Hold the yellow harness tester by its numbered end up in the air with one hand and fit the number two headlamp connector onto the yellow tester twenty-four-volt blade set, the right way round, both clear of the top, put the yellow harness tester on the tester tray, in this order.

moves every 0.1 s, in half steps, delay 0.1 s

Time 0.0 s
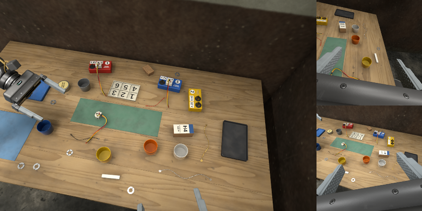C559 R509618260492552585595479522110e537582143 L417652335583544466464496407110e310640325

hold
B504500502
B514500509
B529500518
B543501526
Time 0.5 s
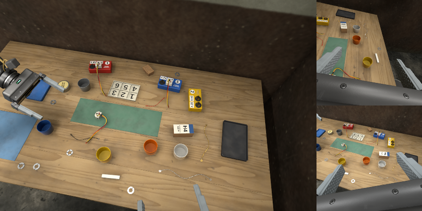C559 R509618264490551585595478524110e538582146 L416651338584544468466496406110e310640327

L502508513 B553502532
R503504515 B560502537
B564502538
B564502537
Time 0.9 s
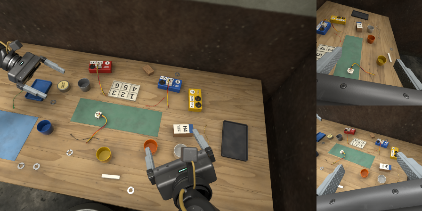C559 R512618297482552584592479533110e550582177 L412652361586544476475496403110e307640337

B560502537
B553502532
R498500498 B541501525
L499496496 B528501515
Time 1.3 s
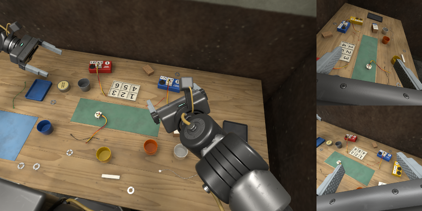C559 R511619331474552581588479542110e561582217 L405653385588544484484496401110e302640351

B513500507
hold
hold
L501498496
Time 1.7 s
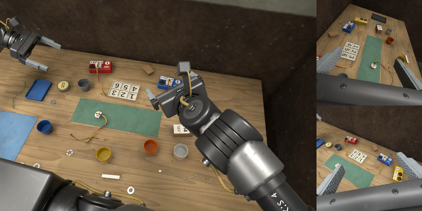C559 R510618337472552581588479543110e563582228 L403652389589544486486496401110e301640355

hold
hold
hold
R501498496
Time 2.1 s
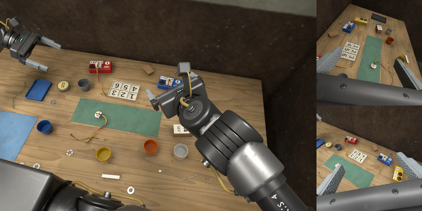C559 R510619337472552581588479543110e563582228 L404652389589544486486496401110e301640355

hold
hold
hold
hold
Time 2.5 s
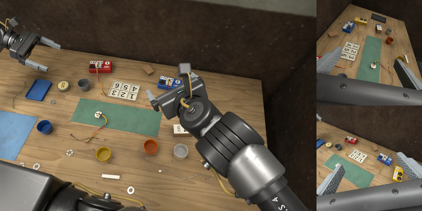C559 R510618336472551581588479543110e564582228 L404652389589544486486496401110e301640355

R506498503500502500500
R523498509502506502500
R549498518503514507500
R578500528506522513500e511550494
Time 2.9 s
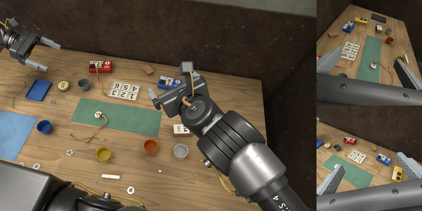C559 R513618338474551582589479541110e564583228 L403652389589544486486496401110e301640355

R607506537505528517500
R630520542504534521500
R646542545500538522500e520596512
R652570548495540526500e515596525
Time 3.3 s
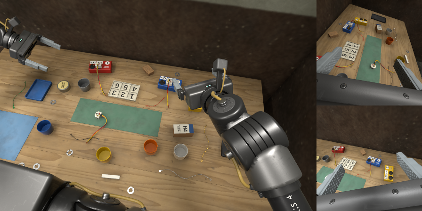C559 R533620345484546587597490523110e567596227 L403652389589544486486496401110e301640355

R649602550489540526500e513604537 Le500500500
R632634553484536528500e509616557
R604658561479530526500e504614582
R573684565470524527500e496608601
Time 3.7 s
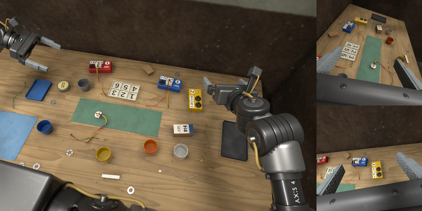C559 R560640355496551586600508500110e569616234 L404652389589544486486496401110e301640355

R537692572465516522500e489594620
R504688574460508517500e478580630
R476676573458502508500e470562641
R456652567457496502500e464538644
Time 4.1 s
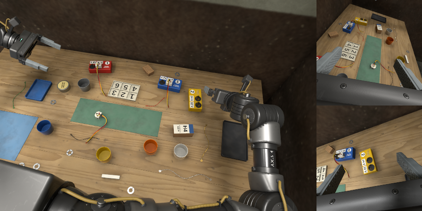C559 R566676369495569572597521488110e568634255 L404652389589544486486496401110e301640355

R448630559458492496500e458520639
R451602552461490490500e454506632
R457574543466488485500e453496617
R467550534471488484500e456482601
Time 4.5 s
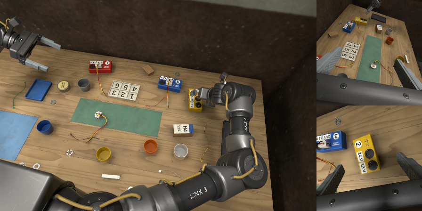C559 R557700380494586551598514488110e560640281 L403652389589544486486496401110e301640355

R475532526474490485500
R486516520480492486500
R491508515486494487500
R496502507491496492500
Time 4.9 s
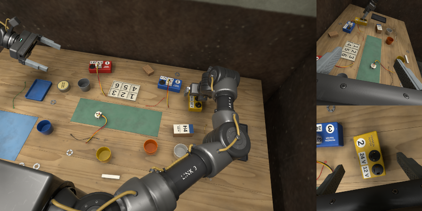C559 R553705385499593537600503494110e551637298 L403652389589544486486496401110e301640355

hold
hold
R500500500
hold
hold
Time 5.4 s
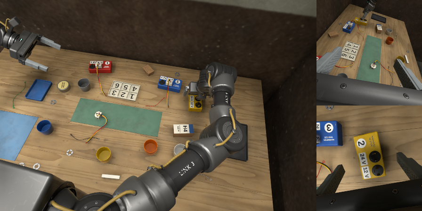C559 R552706386501594534600500495110e549636302 L404652389589544486486496401110e301640355

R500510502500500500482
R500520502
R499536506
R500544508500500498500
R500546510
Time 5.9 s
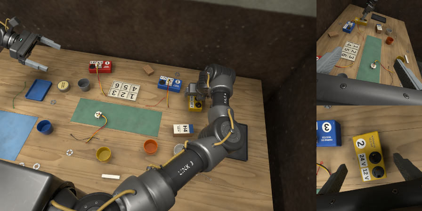C559 R552709386501594534600500495092e548637302 L403652389589544486486496401110e301640355

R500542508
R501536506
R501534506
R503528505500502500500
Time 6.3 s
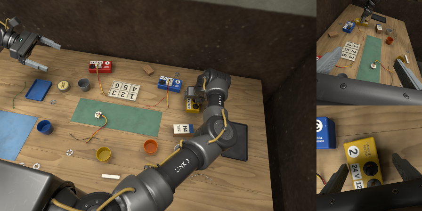C559 R552717388502594534600500495092e545641305 L403652389589544486486496401110e301640355

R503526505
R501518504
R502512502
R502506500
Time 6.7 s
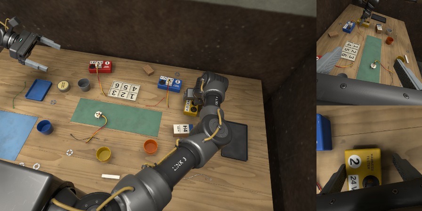C559 R552722389502594534600500495092e542643306 L403652389589544486486496401110e301640355

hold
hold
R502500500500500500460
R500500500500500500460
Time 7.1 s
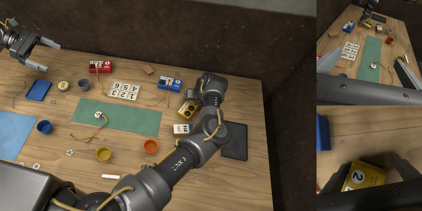C559 R553723389502594534600500494092e542643307 L403652389589544486486496401110e301640355

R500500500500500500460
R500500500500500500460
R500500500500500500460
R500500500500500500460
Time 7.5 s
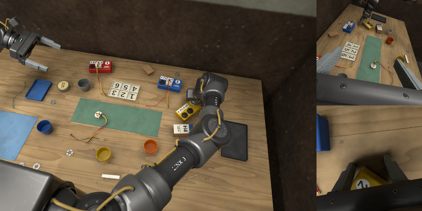C559 R553723389502594534600500494054e542643307 L403652389589544486486496401110e301640355

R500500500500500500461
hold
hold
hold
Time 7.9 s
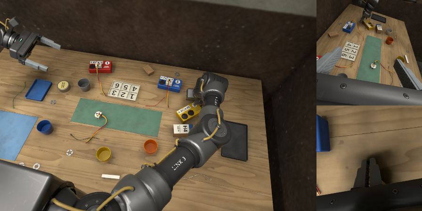C559 R553723389502594534600500494000e542643307 L403652389589544486486496401110e301640355

hold
hold
R500480500500500500540
R500458502500500500540
R501438504500510498540
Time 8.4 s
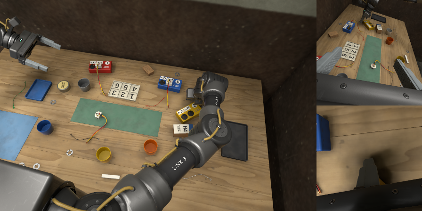C559 R553721389502594534600500494002e542643307 L404652389589544486486496401110e301640355

R500438500500520500540
R497444493500532500540
R493458484500538500540
R489470475500542500540
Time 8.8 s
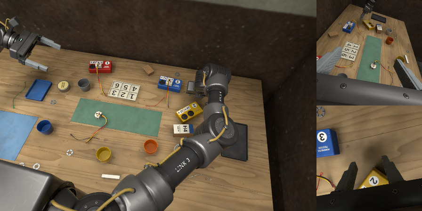C559 R552710389507594533598500480059e545638305 L403652389589544486486496401110e301640355

R486480467500544500500
R483488462500544500500e511500486
R481496460500544500500e510492490
R479500459500542500500e509484496
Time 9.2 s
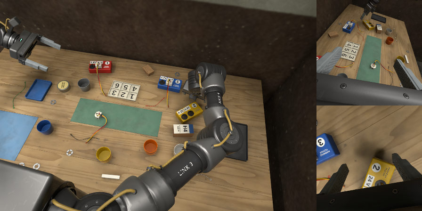C559 R550706382517594530588499453092e548638302 L403652389589544486486496401110e301640355

R478504459500544500500e506480501
R480506457498544500500e503478505
R481506460500542502500e500478508
R483506462500538502500e500478508
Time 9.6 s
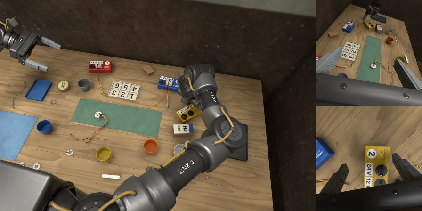C559 R546707374525594524571499430092e549635302 L403652389589544486486496401110e301640355

R484504466500534500500e498478512
R487502475498526500500e496484511
R489502482498518500500e496486509
R496500491500510502500e500494502
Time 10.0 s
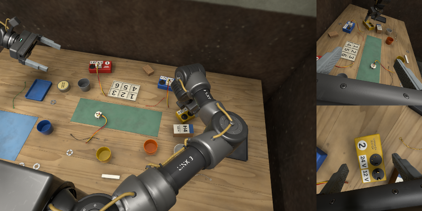C559 R543708369529594519555500417092e549631303 L403652389589544486486496401110e301640355

R499500496
hold
hold
R500500500
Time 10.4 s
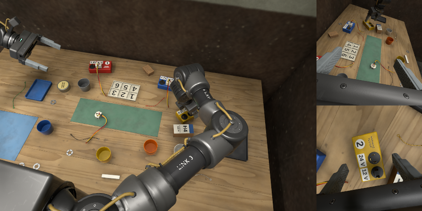C559 R543708368529594518553500415092e549631303 L404652389589544486486496401110e301640355

R500506500500500500493
R502518502
R505532505e495502507
R507542505e491498513
R507544507e491496513
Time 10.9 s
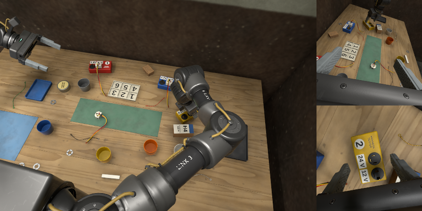C559 R543711368529594518552500415085e549632304 L403652389589544486486496401110e301640355

R505542505500500500500e489504512
R505534505
R506528501
R504524501
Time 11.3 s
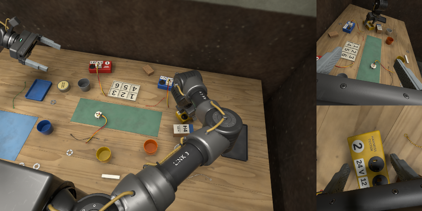C559 R544719369529594517552500415085e547632306 L403652389589544486486496401110e301640355

R504518501
R502512502
hold
hold
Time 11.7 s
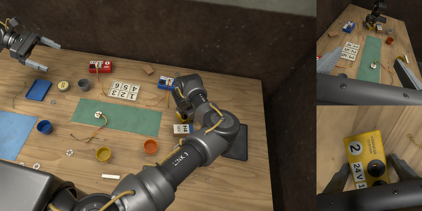C559 R545723370529594518552500415085e546634306 L404652389589544486486496401110e301640355

hold
R500500500500500500460
R500500500500500500460
R500500500500500500460
R500498500500500500460
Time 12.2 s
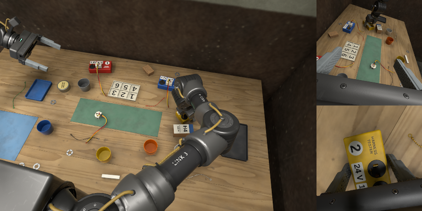C559 R545723370529594518552500415070e546634306 L403652389589544486486496401110e301640355

R500498500500500500490
R500498500500500500490
R500498500500500500490
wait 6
R498498498
hold
hold
hold
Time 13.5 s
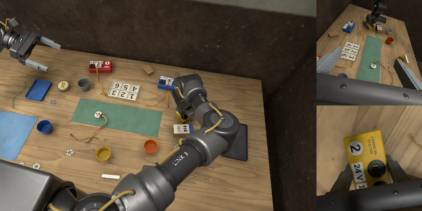C559 R545723370529594518552500415065e546634306 L404652389589544486486496401110e301640355

R500478500
R498454500
R488426500e507452505
R470416496500504500500e501430516
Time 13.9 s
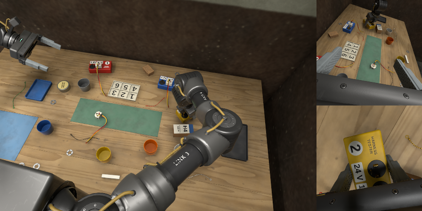C559 R545718370529594518552500415065e547632305 L404652389589544486486496401110e301640355

R436430492500508500500e483424535
R405458485498510500500e466434548
R383486483498512500500e445444565
R381500483498514500500e429452572
